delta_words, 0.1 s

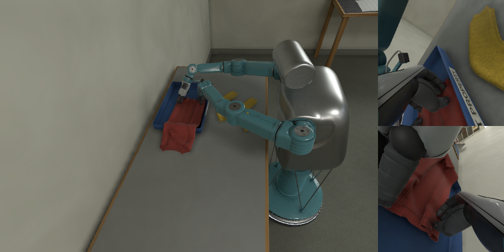R -163 936 1146, -34 93 16, -43 0 -90, 13, tips 15 37 123, 20 66 124, 4 63 125. L -34 937 1114, -27 96 1, -2 0 -100, 18, tips 16 -33 123, 21 -67 125, 4 -65 124. Base. Camera 962, -9 72 69, 99 12 0

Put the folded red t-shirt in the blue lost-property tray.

R up 1 open 2t500498501i501501501m500500500 L up 2 open 2t500502501i500500500m500500500 B500500500
